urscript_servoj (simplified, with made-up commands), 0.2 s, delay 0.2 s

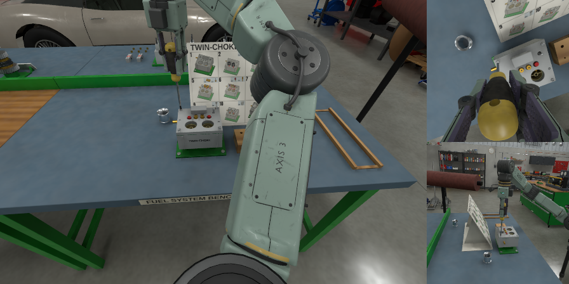R joints 12 119 -74 65 112 -115 -111, 714 237 1123, 0 0 -100, -11 -99 0, 31. Torso joints 601. Base. Head 13 45. Camera 235 18 1333, 69 15 -70, 22 -98 0
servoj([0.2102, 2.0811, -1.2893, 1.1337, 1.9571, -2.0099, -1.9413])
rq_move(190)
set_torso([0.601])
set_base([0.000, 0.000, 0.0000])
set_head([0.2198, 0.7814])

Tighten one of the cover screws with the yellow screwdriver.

servoj([0.2250, 2.1135, -1.3470, 1.1465, 2.0089, -1.9642, -1.3662])
rq_move(208)
set_base([0.000, 0.000, -0.0001])
